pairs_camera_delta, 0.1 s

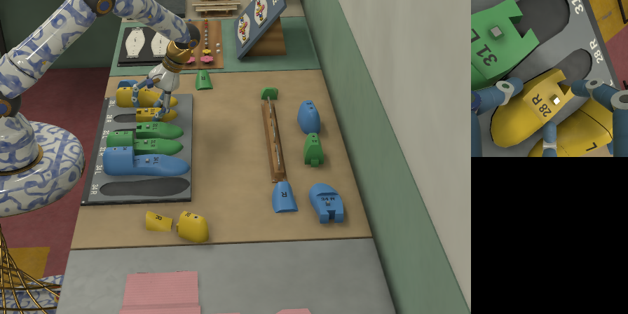R -248 -140 2061, -46 74 48, -47 -67 58, 64, tips 0 -43 146, 32 18 145, -35 20 145. Base. Camera 1078, -2 -83 -56

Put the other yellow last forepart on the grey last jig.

position x=+0 y=-24 z=-16 rotation rx=+0.2 ry=-0.1 rz=+0.1 grip=+15 thumb thumb_x=+0 thumb_y=-6 thumb_z=+0 index index_x=+11 index_y=+7 index_z=+2 middle middle_x=-7 middle_y=+4 middle_z=+2 | base forward=+0 left=+0 turn_left=+0.0
